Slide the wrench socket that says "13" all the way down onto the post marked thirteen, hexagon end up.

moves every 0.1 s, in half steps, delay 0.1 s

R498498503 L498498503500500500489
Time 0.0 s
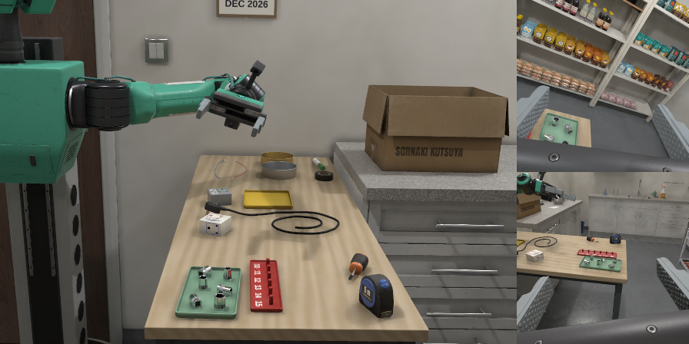C516 R345560491599506513514477404110e248616543 L486558547482516403405472513110e478562691

L495510492507500497500
L490528475517498496488
R497498501 L486544458528496493500
L484554450531496491489
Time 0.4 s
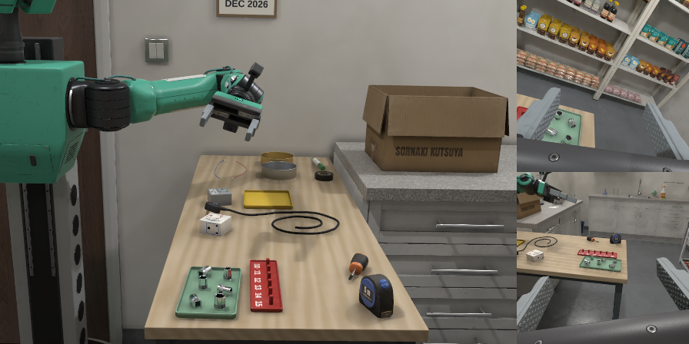C516 R345560491599506513514477404110e248616543 L485563543484524404404473510088e480555689

L484560450534498490500e531376420
L484562453534496490489e528390409
L485562456536496492500e524396397
R498498503 L485564456535496493489e520406388
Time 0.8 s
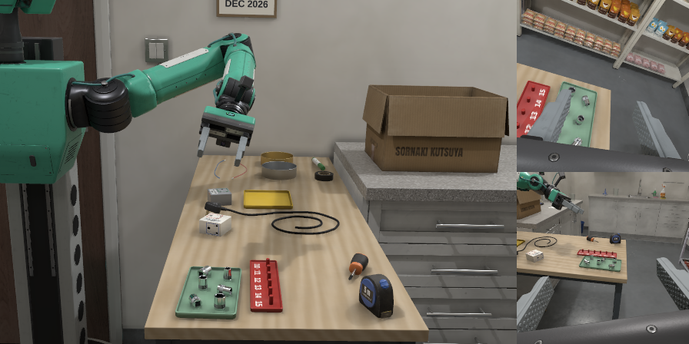C516 R345560491599506513514478404110e248616543 L482576532488548413403478501066e486530674

L486566458533496492500e518428387
L486568461534496490489e517444381
L489568465534496490500
L490568466534496490496
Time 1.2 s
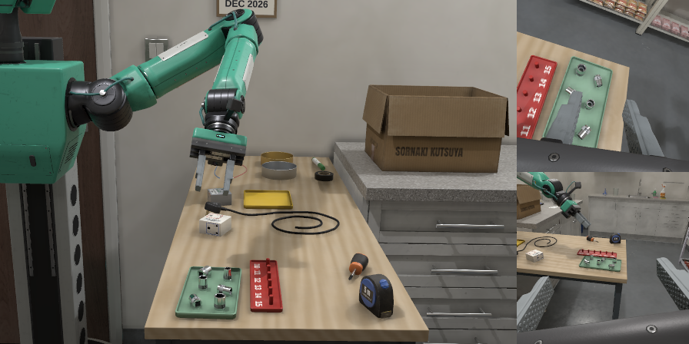C516 R345560491599506513514477404110e248616543 L480590523493569428401484494044e490514650

L490568470534496490500
L491570473536494492500
L491570476535494493500
L490572478533496492500
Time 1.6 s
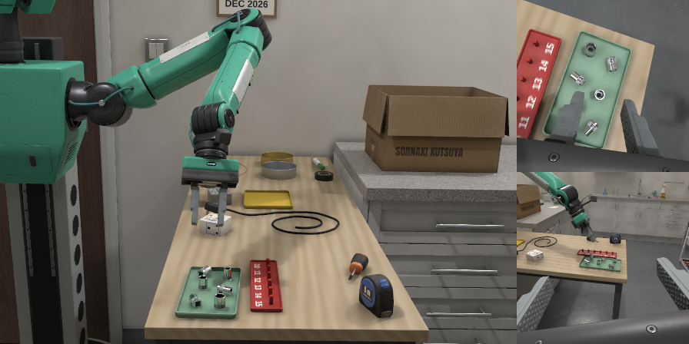C516 R345560491599507513514477404110e248616543 L478606516500586449401492487040e495514628

L493562484529498492500
L495548490523498493500
L496526495514498497500
L496510500
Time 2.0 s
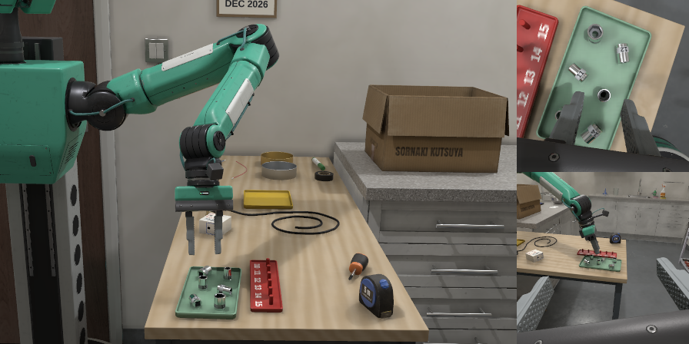C516 R345560491599507513514478404110e248616543 L478618513505594467401500485040e500523612

hold
hold
hold
hold
L499496502
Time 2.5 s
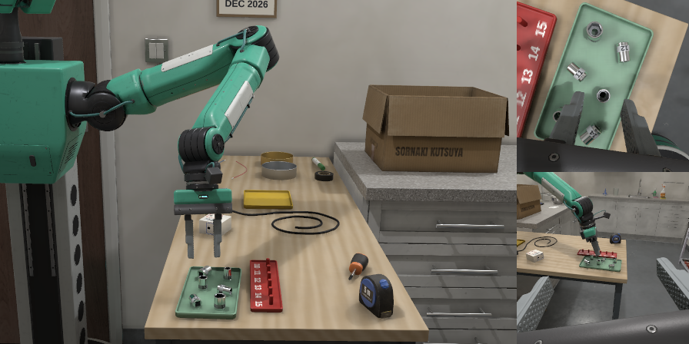C516 R345560491599506513514477404110e247616543 L477619513505594467401500484040e500524610

L498494503
hold
hold
L496500502
L494516501501494498500
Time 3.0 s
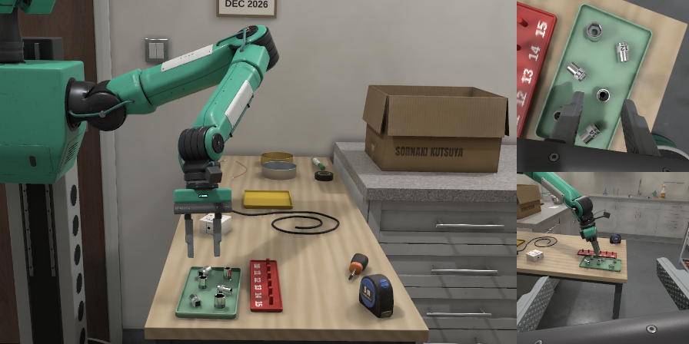C516 R345560491599506513514477404110e247616543 L477618513505594467401500484040e500523610

L493536500501488498500
L497548498500486500500
L499550494500488500500
L500538496498492499500
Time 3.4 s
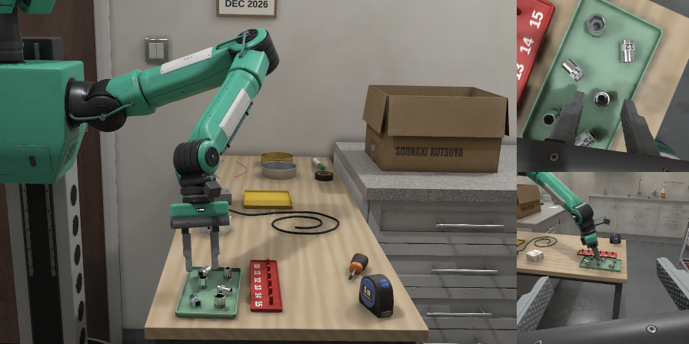C516 R345561491599506513514478404110e247616543 L477627512508595469403500477040e500525605

L499526497
L498510499
hold
L499496502
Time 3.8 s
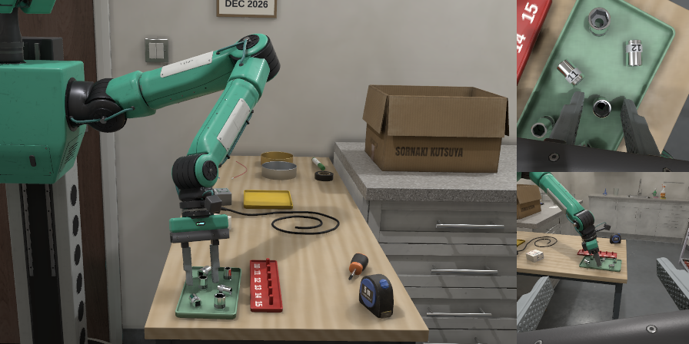C516 R345560491599506513514477404110e247616543 L477632511509594468403501474040e500528601

hold
L501498503500500500460
hold
hold
hold
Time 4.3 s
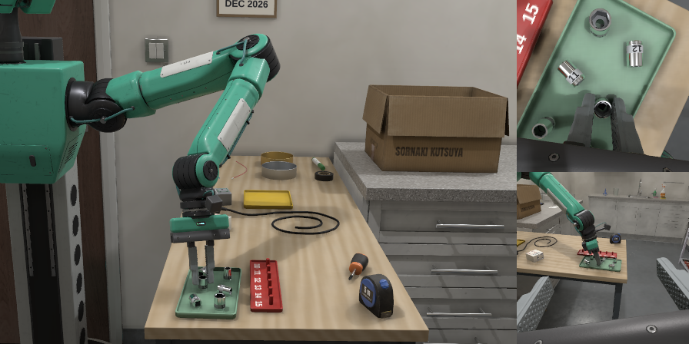C516 R345560491599506513514477404110e247616543 L477632511509594468403501474017e500528601

hold
hold
L498472503
L502448504
L524436508500496500500
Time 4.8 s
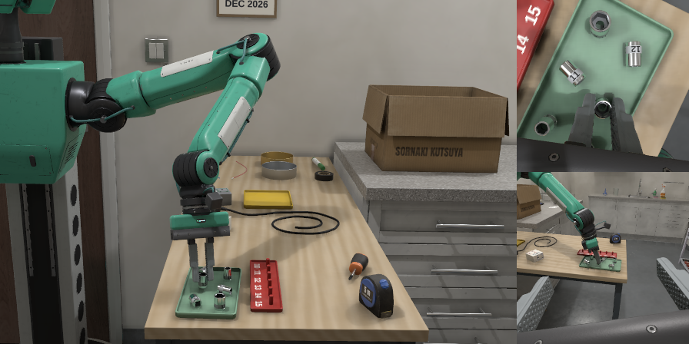C516 R345561491599506513514478404110e247616543 L477629511509594468403500475017e500528602

L551440513500494500500e499480539
L579462516500494500500e501488540
L596486519500492500500
L598506520500492500500
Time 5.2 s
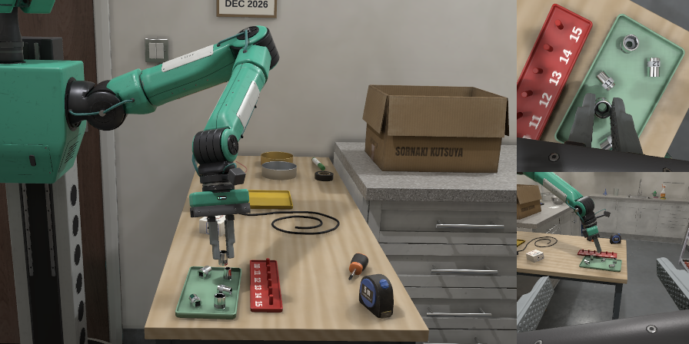C516 R345560491599506513514477404110e247616543 L489619514509594468404500471017e500524611

L590512518501494498500
L569516514501496498500
L545516511500496500500
L522510506
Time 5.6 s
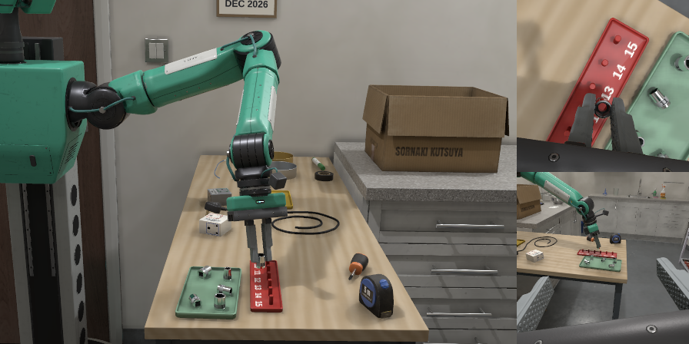C516 R345560491599506513514477404110e247616543 L507623517510595469406500467017e501527617

L507500504
hold
hold
hold
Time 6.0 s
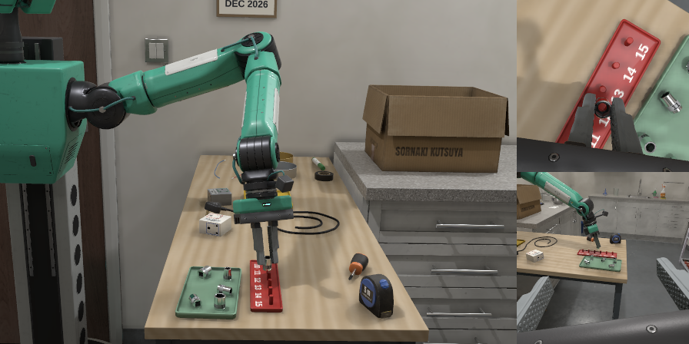C516 R345560491599506513514477404110e247616543 L509624517511594469406500466017e502528617

hold
L501500491
L504502482
L506508483
L504510490
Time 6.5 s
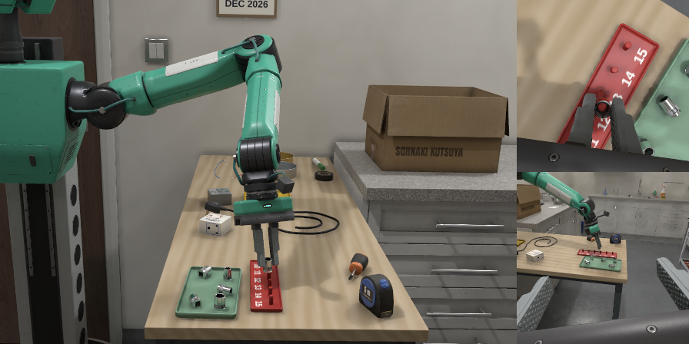C516 R345560491599506513514477404110e247616543 L509624515511595469406500466017e503530616

L501508498
L499506502
L499508502
L499510502
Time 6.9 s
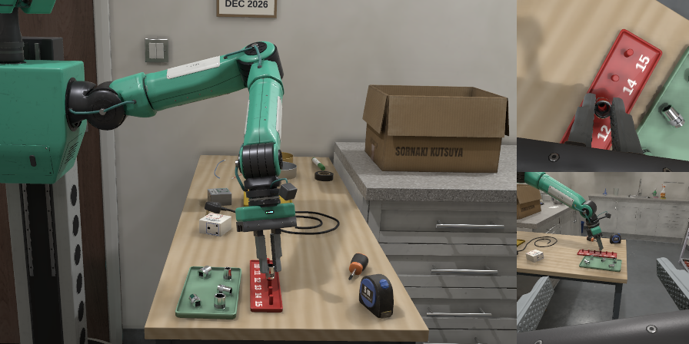C516 R345560491599506513514477404110e247616543 L510627514511594469406500466017e503533615

L498512503
L496514502
L496516502
L499514502
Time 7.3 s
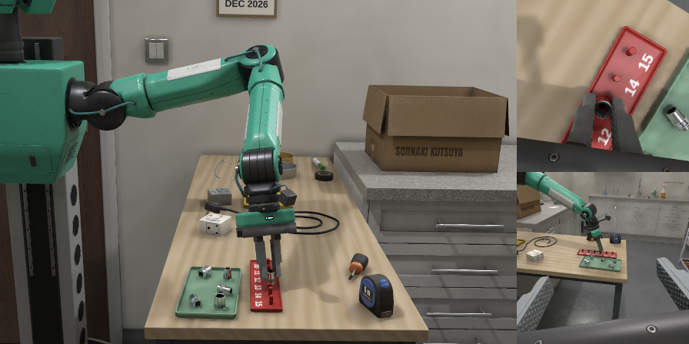C516 R345560491599506513514477404110e247616543 L510630513511595469406500466017e504535614

L498508503
hold
hold
L498500503502500501513
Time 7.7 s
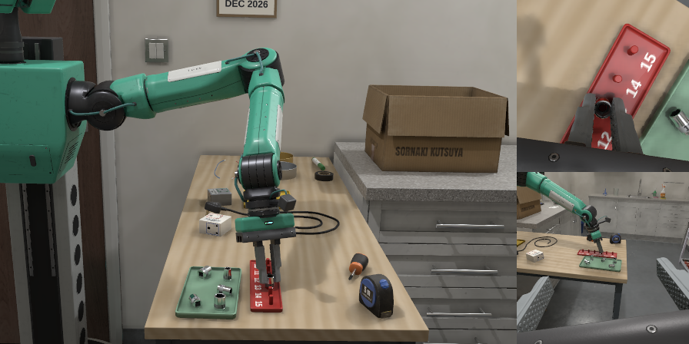C516 R345560491599506513514477404110e247616543 L510632513511594469406500466017e504537614

hold
L499500502500500500500
hold
L497484505
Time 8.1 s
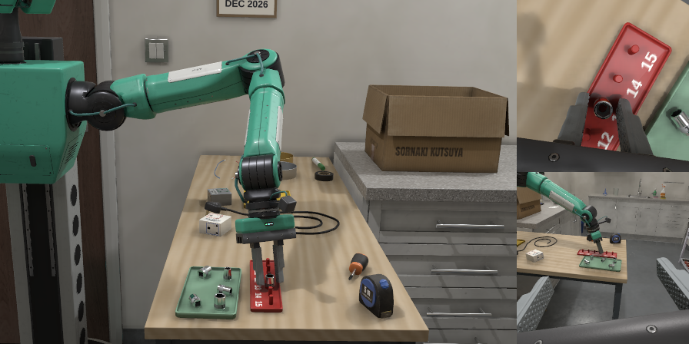C516 R345561491599506513514478404110e247616543 L510632513511595469406500466030e504537614

L496462510
L494436517500500500519
L490416524
L487410532500500500534
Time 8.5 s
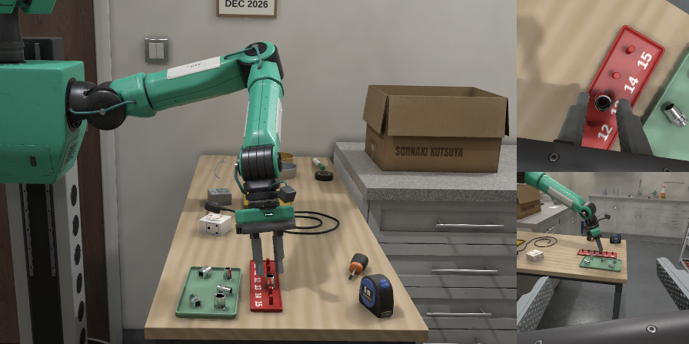C516 R345560491599506513514478404110e247616543 L509626515511595469406500466036e503531615

L485412540
L486424538
L490440531
L494462522
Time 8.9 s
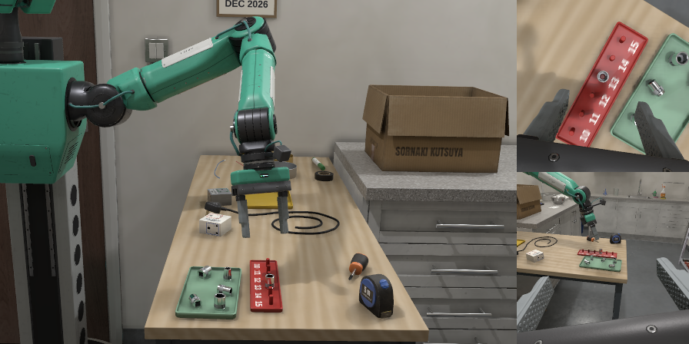C516 R345560491599506513514477404110e247616543 L507608522511594469406499466070e498517624

L495482511
hold
hold
hold
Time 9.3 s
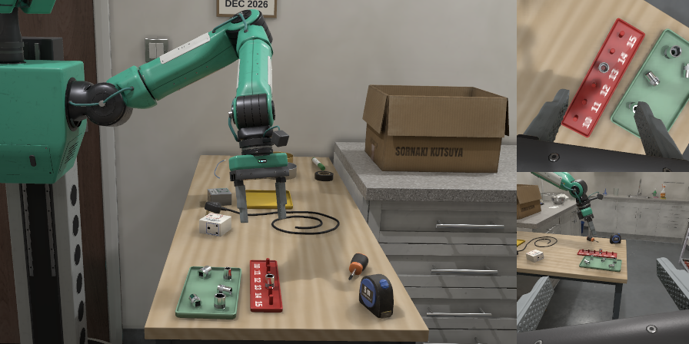C516 R345560491599506513514477404110e248616543 L506603524510595469406499466070e496514627

hold
hold
hold
hold
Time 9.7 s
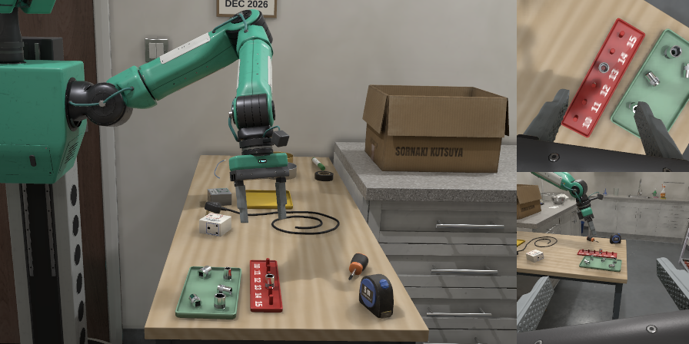C516 R345560491599506513514477404110e248616543 L506603524510595469406499466070e496514627

hold
hold
hold
hold
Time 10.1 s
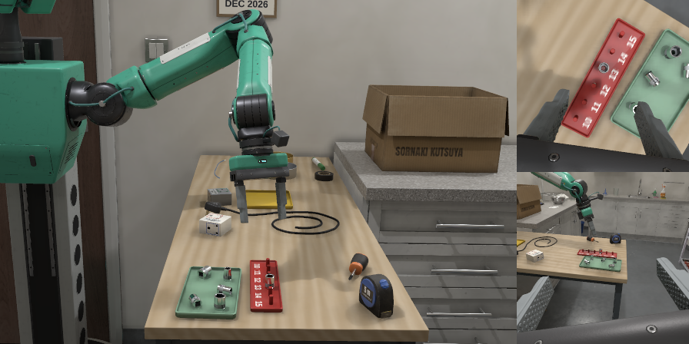C516 R345560491599506513514477404110e248616543 L506603524510595469406499466070e496514627

done
